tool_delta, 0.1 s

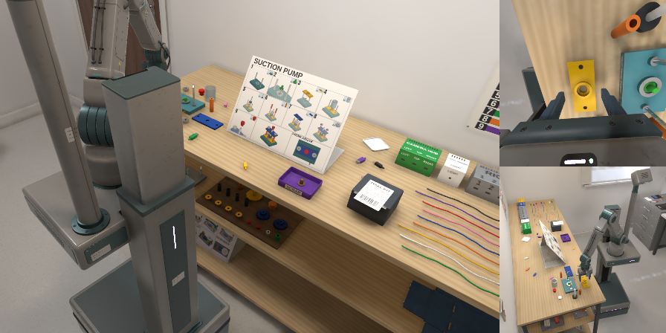R -304 705 1246, 0 100 -1, 60 1 80, 70. Base. Camera 751, 4 62 79, 100 -7 0

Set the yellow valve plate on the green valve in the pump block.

R500500510 B500500500
